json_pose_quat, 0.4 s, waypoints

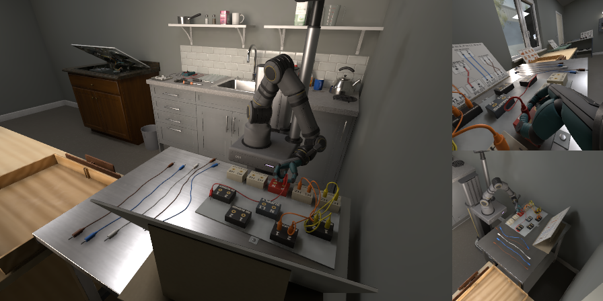R 374 223 145, 83 23 -51, 27 -96 0, 2, tips 16 29 90, 16 48 92, 5 38 52. Base. Camera 1022 332 621, -77 -40 -49, -47 88 1
{"arm": {"position": [0.374, 0.223, 0.145], "rotation": [0.067, -0.862, -0.117, -0.489], "gripper": 0.002, "thumb": [0.016, 0.029, 0.090], "index": [0.016, 0.048, 0.092], "middle": [0.005, 0.038, 0.052]}, "base": [0.000, 0.000, 0.000]}

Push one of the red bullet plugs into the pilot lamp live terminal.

{"arm": {"position": [0.372, 0.223, 0.141], "rotation": [0.046, -0.873, -0.129, -0.468], "gripper": 0.000, "thumb": [0.018, 0.045, 0.080], "index": [0.019, 0.030, 0.079], "middle": [0.005, 0.038, 0.053]}, "base": [0.001, 0.001, 0.000]}
